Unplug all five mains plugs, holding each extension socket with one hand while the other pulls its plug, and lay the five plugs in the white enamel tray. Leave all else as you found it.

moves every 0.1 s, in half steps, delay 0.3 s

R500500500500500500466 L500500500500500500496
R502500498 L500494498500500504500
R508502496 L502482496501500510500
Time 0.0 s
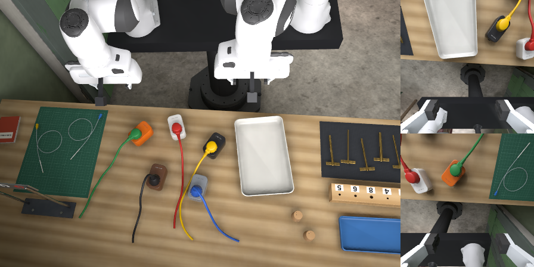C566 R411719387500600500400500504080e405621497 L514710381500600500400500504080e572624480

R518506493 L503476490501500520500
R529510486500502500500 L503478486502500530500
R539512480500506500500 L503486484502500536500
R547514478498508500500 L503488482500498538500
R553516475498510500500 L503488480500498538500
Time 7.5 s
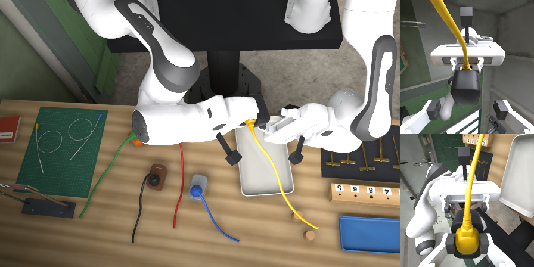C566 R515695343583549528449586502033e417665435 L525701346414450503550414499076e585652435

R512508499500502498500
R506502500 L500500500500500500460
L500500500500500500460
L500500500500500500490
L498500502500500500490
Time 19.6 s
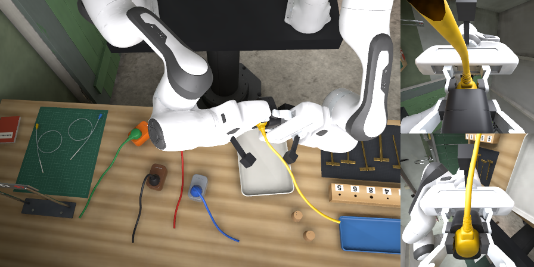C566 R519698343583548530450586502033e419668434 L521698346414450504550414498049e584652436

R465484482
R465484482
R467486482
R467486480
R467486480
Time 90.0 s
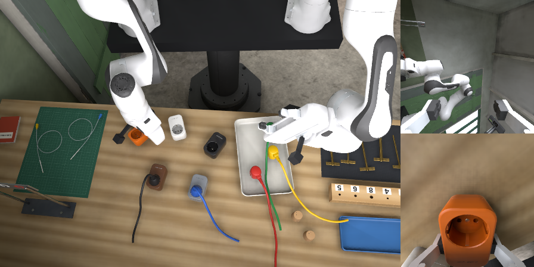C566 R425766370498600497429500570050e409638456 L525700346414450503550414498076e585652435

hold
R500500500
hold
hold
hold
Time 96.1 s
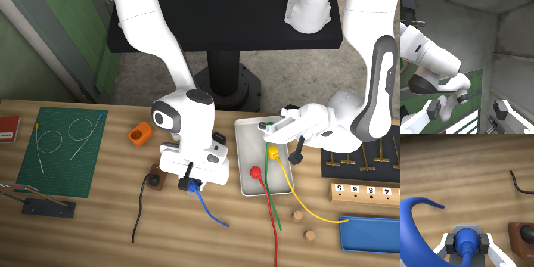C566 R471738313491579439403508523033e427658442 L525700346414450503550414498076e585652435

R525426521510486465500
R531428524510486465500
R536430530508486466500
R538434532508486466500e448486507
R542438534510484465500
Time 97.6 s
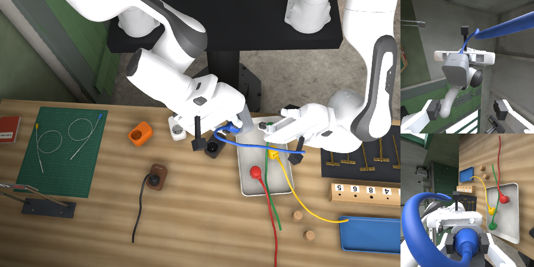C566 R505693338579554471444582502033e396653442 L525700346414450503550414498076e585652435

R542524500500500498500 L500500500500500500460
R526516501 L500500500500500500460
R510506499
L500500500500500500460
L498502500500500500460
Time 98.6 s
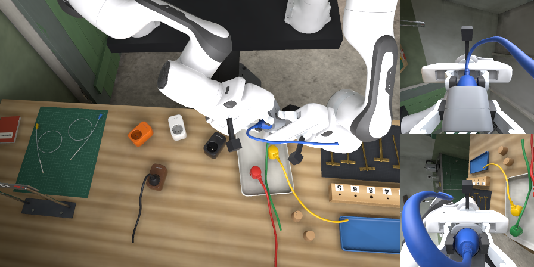C566 R522699341584549475450586501033e404660437 L525700346414450503550414498049e585652435

hold
R498498500
R488492497
R476486491
R469484486
R465484482
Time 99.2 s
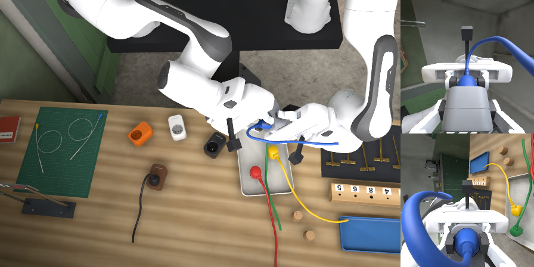C566 R521699341584549475450587501033e404660437 L524700346414450503550414498049e585652435

R463484480
R461484480
R463484478
R463484476
R463484476
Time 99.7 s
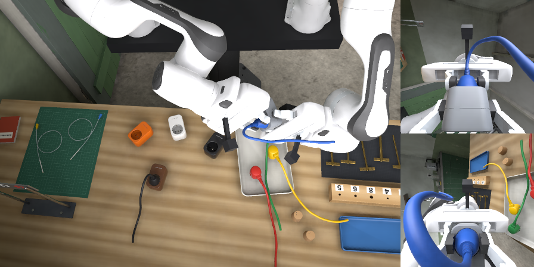C566 R519697341584549477450587501033e402659437 L522698346414450504550414498049e584652436

R461484476
R461484476
R461486476
R463486476
R463486476
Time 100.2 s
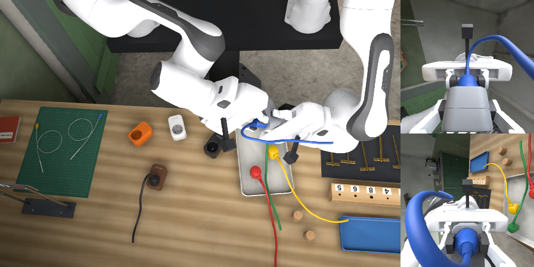C566 R518697340584549477450587501033e401659437 L521698346414450504550414498049e584652436

R475492487500502500500
R498500502
R498500500
R496500498
R494498496
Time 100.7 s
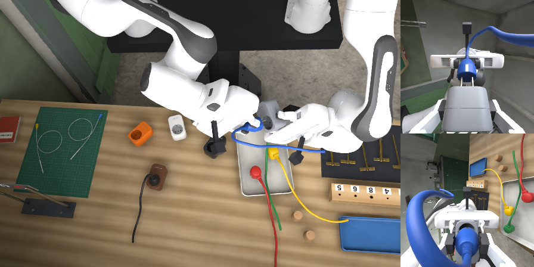C566 R513695337584549475450587502033e399658438 L525700346413450503550413498049e585652435

R494498498
R488494495
R484490491
R486492493
hold
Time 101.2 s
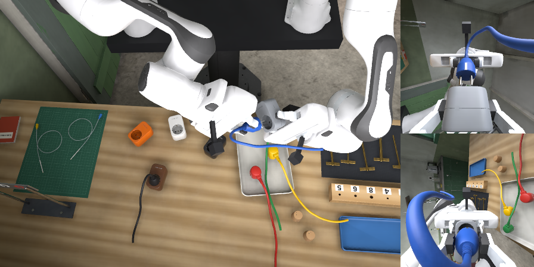C566 R511694336584549475450587502033e398658438 L525700346413450503550413498049e585652435

hold
hold
hold
hold
hold
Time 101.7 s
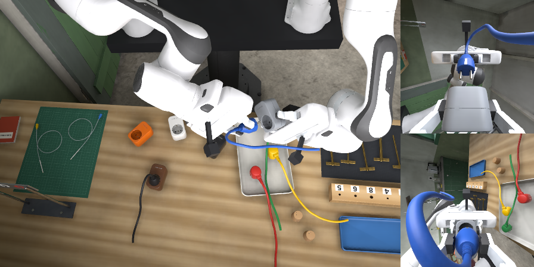C566 R509693336584549475450587502033e397657439 L525700346413450503550413498049e585652435

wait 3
R496512498498498502500 L512500499
R494524496494496506500 L526500499
R498540500487492513500 L548500498
R508548508479488519500 L560498499
R513550511475488521500 L562500499
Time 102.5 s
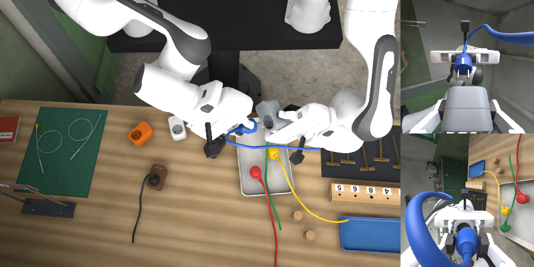C566 R509696335583550475448586499033e397658438 L527700346413450503550413498049e586652435

R515548511475488523500 L552500499
R512548509477486523500 L534500500
R514550509477486523500 L522500499
R512550509475486523500 L508500500
R512548509475486523500
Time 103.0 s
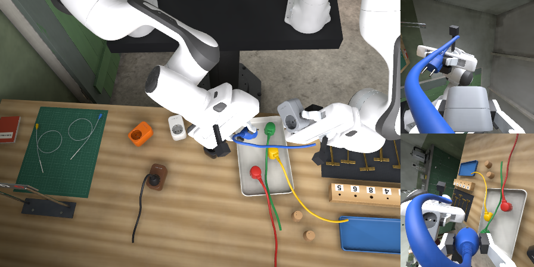C566 R512710338574561473433569472033e402659438 L542700346413450503550413498049e592652435

R512548509477488523500
R512550509477488523500
R512550509475486523500 L500500500
R510550507475486521500
R510550507475486521500
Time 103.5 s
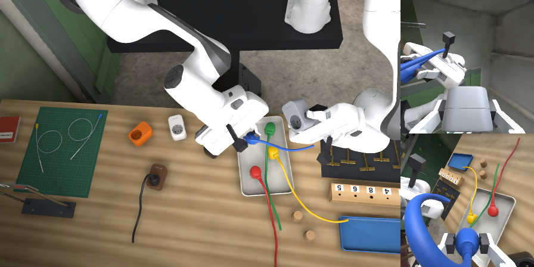C566 R515724340563570467425543449033e410659438 L543700346413450503550413498049e592653435

R510550507475488523500
R510550507475488523500
R510550505477488521500
R506562504481488519500
R506572504485492515500
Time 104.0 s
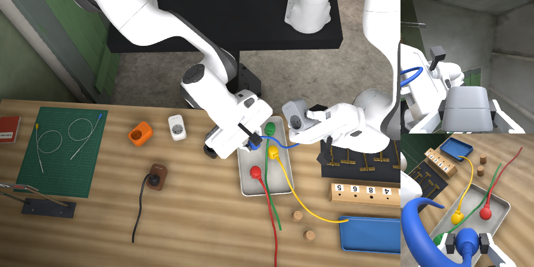C566 R518738342553574458427513432033e421660439 L543700346413450503550413498049e592653435

R504574502490496509500
R502566502
R498548500
R500530502
R500514502
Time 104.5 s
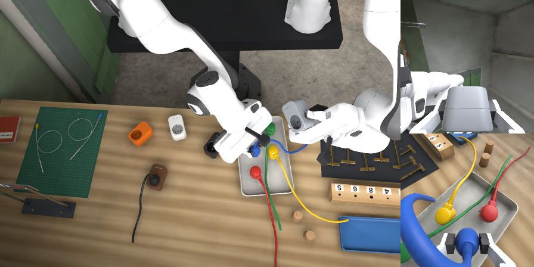C566 R519756343548574454431500428033e431668438 L543700346413450503550413498049e592653435

R500506500500500500519
hold
R500502500
hold
hold
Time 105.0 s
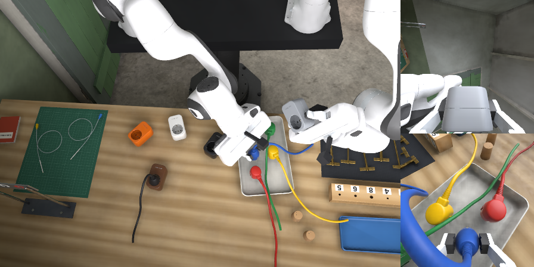C566 R519759343548574454431500428033e432670437 L543700346413450503550413498049e592653435

hold
hold
hold
hold
hold
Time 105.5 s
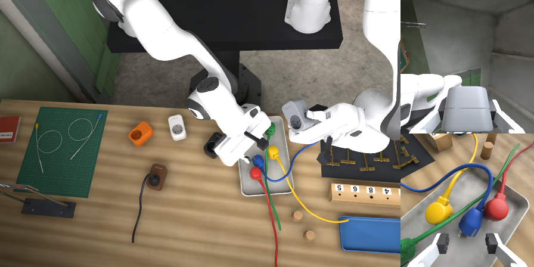C566 R519759343548574454431500428052e432670437 L543700346413450503550413498049e592653435

R496484504
R491462511502500500518
R483434515508502496500
R479422515516502493500e432450506
R479428511526502491500e420468496
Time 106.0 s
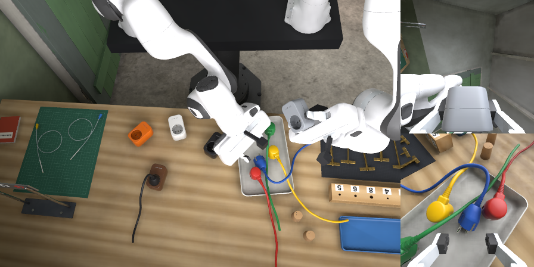C566 R518753344549574454431501428052e430667438 L543700346413450503550413498049e592653435

R484440507533502488500e421486492
R488446507537502488500e431498490
R488446505537502486500
R488444503535502486500
R490446501537502486500
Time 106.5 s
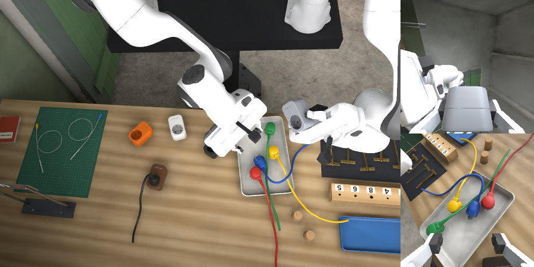C566 R513736347555579473430526434070e412659438 L543700346413450503550413498049e592653435

R492446500537502486500
R490446501537504486500
R490446501537504486500
R492446500535502486500 L498500500
R494446500537502486500 L488500499
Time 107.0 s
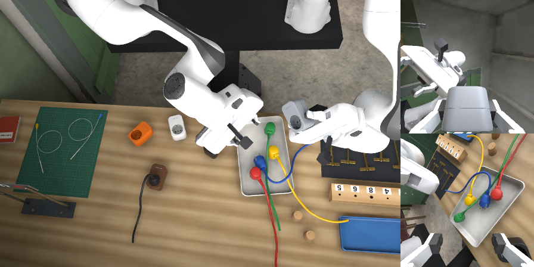C566 R511723347564577495432553449070e403660437 L543700346413450503550413498049e592653435

R494446500537502484500 L474498501
R496446500535502486500 L452500502
R498446500535504486500 L438500503
R502444500537504486500 L438500501
R506448502537502486500 L450498501
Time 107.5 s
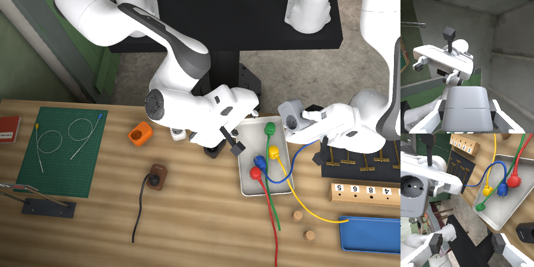C566 R509708348574566516440575472070e400663435 L537700346413450503550413498049e590652435

R526458509533502486500 L464500502
R545472518527502489500 L478500501
R555498521516500493500 L492500500
R553518523
R541522518
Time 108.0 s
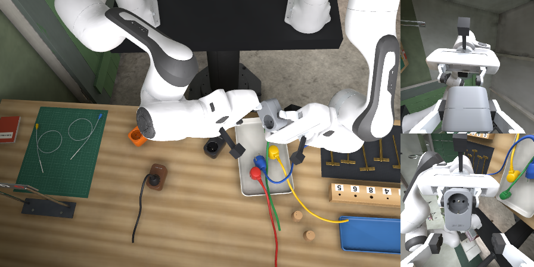C566 R516696350582548532449586501070e404668432 L525700346413450503550413498049e586652435

R525514511
R512508503 L500500498
hold
hold
R498500500500500500460
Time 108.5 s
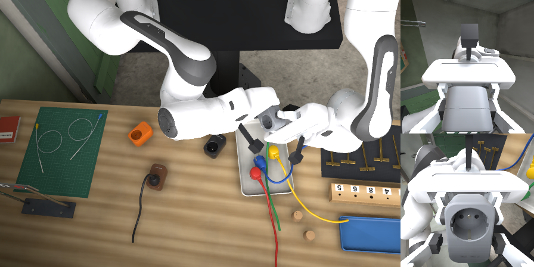C566 R524700353582547533450587501070e409670431 L525700346413450503550413498049e586652435

R500500500500500500460
R500500500500500500460
R500502500500500500460
R502498500500500500490
R502498500500500500490
R502498500500500500490
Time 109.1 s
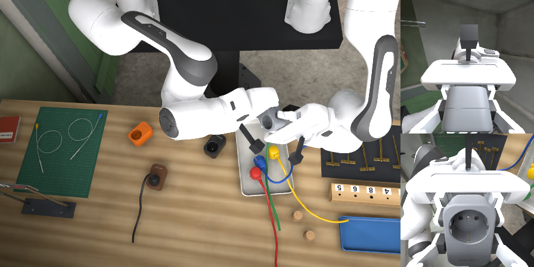C566 R524700353582547533450587501050e409670431 L525700346413450503550413498049e586652435

L498502502500500500500
hold
hold
R500498500
hold
L498500500
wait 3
L498502500500500500527
hold
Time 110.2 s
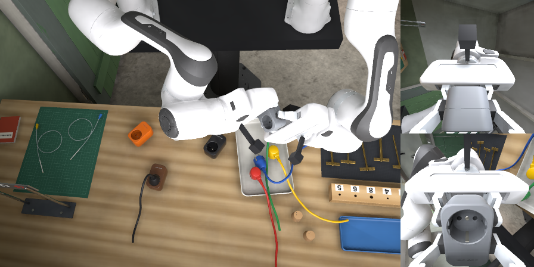C566 R524700353582547533450586501050e409670431 L525700346414450503550413498049e586652435

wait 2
L500500500
hold
R492496500
R478488501
R452478496500502502500e460484506
R427476492498502504500
